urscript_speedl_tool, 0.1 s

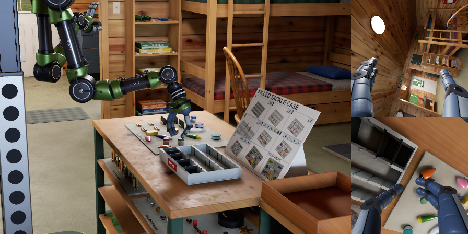R 19 629 2068, -7 100 4, -81 -8 58, 26, tips 0 -22 145, 12 21 146, -12 21 146. L -421 240 2962, 35 -29 89, 10 96 27, 126, tips 0 75 145, 12 -74 147, -12 -74 147. Base. Camera 718, 0 26 97, 100 -1 0

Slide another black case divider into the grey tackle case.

speedl(in_tool([-0.230, 0.162, 0.019, 0.04, 0.07, -0.66]), a=5) # right
rq_move(203) # right
set_thumb([0.000, 0.000, 0.000]) # right
set_index([0.000, 0.000, 0.000]) # right
set_middle([0.000, 0.000, 0.000]) # right
speedl(in_tool([-0.002, 0.002, 0.002, 0.00, 0.00, 0.00]), a=5) # left
rq_move(0) # left
set_thumb([0.000, 0.000, 0.000]) # left
set_index([0.000, 0.000, 0.000]) # left
set_middle([0.000, 0.000, 0.000]) # left
set_base([0.000, 0.000, 0.00])
